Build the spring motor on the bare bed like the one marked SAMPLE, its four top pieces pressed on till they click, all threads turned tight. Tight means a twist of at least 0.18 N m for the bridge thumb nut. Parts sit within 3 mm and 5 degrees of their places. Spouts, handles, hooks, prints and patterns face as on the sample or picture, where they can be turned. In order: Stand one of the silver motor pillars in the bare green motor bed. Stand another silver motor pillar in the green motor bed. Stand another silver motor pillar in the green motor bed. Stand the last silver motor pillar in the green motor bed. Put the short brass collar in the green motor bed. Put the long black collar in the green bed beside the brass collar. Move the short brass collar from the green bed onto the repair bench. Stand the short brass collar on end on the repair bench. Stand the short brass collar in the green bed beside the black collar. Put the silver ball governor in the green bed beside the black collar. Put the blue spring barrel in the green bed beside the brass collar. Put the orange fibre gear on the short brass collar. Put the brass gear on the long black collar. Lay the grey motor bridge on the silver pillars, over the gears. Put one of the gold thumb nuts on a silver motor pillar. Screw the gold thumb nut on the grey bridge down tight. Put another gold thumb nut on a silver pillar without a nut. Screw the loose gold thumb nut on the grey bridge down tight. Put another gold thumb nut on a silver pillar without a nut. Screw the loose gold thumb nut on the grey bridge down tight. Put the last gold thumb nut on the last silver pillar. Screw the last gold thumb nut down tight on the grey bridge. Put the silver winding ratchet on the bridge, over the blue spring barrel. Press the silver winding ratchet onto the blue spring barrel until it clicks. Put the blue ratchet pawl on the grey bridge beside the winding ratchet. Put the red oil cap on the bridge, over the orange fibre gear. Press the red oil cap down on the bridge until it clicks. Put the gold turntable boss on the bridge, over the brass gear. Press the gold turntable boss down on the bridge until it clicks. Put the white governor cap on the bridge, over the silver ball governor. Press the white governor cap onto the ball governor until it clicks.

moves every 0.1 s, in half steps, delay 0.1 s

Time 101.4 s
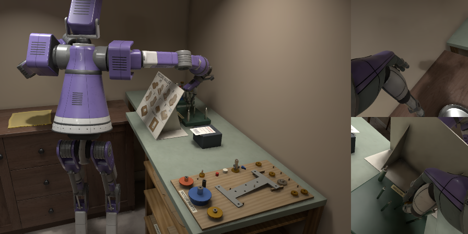C523 R529650670497600498414496450006t514530624i523549624m506554626r490543555e514578631 L348617721500600500500500400096t515512623i521394624m504394625r487393622e294605657

R500500496
R496500493
R495500491
R496500493
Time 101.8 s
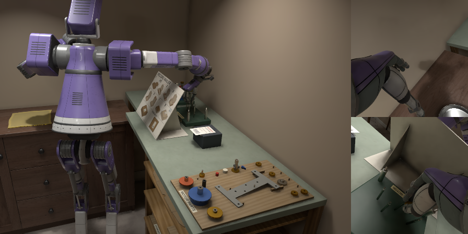C523 R528650670497600498414496450006t514530624i523549624m506554626r490543555e514578630 L348617721500600500500500400096t515512623i521394624m504394625r487393622e294605657

R499502494
R501502497
Rt501511497
R500500504
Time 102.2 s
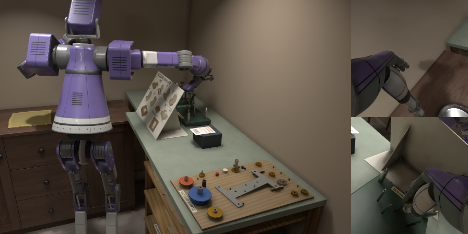C523 R528650668497600498413496450006t513530624i523549624m506554626r490543555e515578628 L348617721500600500500500400096t515512623i521394624m504394625r487393622e294605657

hold
R498500501
R497500499502500499500
hold
